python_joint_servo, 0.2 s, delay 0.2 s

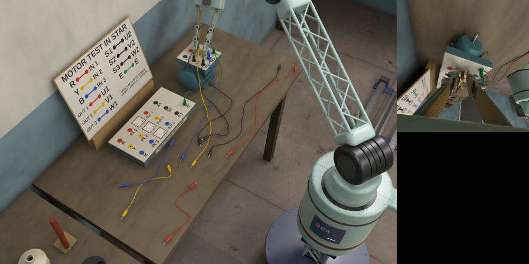R joints 119 54 62 28 94 -140, -236 -813 982, 62 18 -76, -27 96 0, 24. Torso joints 41. Base. Camera 1029 17 2281, -51 -35 -78, -55 83 -1
arm.servo_j([2.070, 0.951, 1.085, 0.482, 1.638, -2.445])
arm.gripper.move(0.024)
torso.move(0.041)
base.move(0.000, 0.000, 0.000)

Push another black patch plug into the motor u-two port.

arm.servo_j([2.086, 0.948, 0.995, 0.459, 1.711, -2.403])
